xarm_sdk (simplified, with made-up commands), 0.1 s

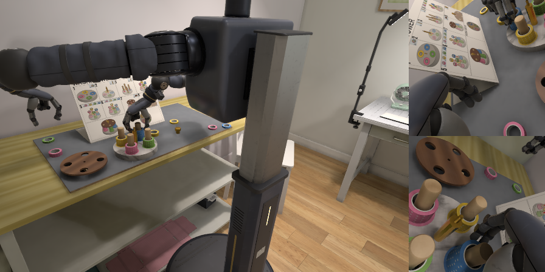R 424 152 82, 0 0 -100, 36 93 0, 46, tips 15 16 125, 24 77 125, 6 77 125, -10 41 58, -22 41 52. L 530 460 162, 0 0 -100, -26 97 0, 59, tips 15 -10 125, 24 -84 125, 7 -84 126, -10 -40 66, -21 -39 60. Base. Camera -491 569 550, 67 -59 -45, -64 -77 4
right.set_servo_cartesian([423.5, 152.2, 81.8, -179.8, -0.2, 158.8])
right.set_gripper_position(404)
right.move_thumb(15.1, 16.4, 124.6)
right.move_index(24.1, 77.3, 125.5)
right.move_middle(6.3, 76.9, 125.4)
right.move_ring(-9.9, 41.2, 57.8)
right.move_little(-21.9, 41.4, 52.3)
left.set_servo_cartesian([529.9, 460.0, 161.8, 180.0, 0.1, -165.0])
left.set_gripper_position(521)
left.move_thumb(15.0, -9.8, 124.6)
left.move_index(23.9, -83.7, 125.2)
left.move_middle(6.7, -83.6, 125.5)
left.move_ring(-9.6, -40.0, 66.0)
left.move_little(-21.0, -39.1, 59.9)
base.move(0.0, 0.0, 0.0)

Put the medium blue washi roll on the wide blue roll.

right.set_servo_cartesian([423.7, 152.3, 82.0, -179.9, -0.2, 158.9])
right.set_gripper_position(481)
right.move_thumb(15.1, 11.4, 124.6)
right.move_index(24.1, 81.2, 125.5)
right.move_middle(6.3, 81.9, 125.4)
right.move_ring(-9.9, 41.2, 60.8)
right.move_little(-21.9, 40.4, 54.2)
left.set_servo_cartesian([529.9, 459.8, 161.9, 179.9, 0.1, -165.0])
left.set_gripper_position(523)
left.move_thumb(15.2, -10.2, 124.6)
left.move_index(23.9, -83.9, 125.2)
left.move_middle(6.7, -83.8, 125.5)
left.move_ring(-9.6, -40.4, 65.8)
left.move_little(-20.8, -39.1, 60.0)
base.move(-0.1, 0.0, 0.0)
